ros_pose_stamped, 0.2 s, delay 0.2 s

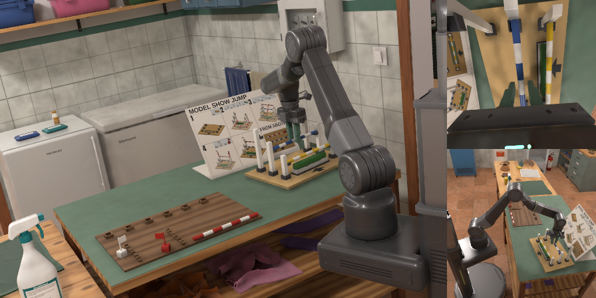R 539 -378 120, 0 0 -100, -97 25 0, 25. Base. Camera -603 1297 763, 64 -71 -30, -77 -62 -16
pose: {position: {x: 0.5392, y: -0.3780, z: 0.1205}, orientation: {x: 0.612, y: -0.791, z: 0.001, w: 0.002}}
gripper: {position: 0.0255}
base: {forward: 0.0000, left: 0.0000, turn_left: 0.000}

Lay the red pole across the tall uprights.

pose: {position: {x: 0.5264, y: -0.3532, z: 0.1430}, orientation: {x: 0.610, y: -0.792, z: 0.000, w: 0.002}}
base: {forward: -0.0002, left: -0.0001, turn_left: 0.000}
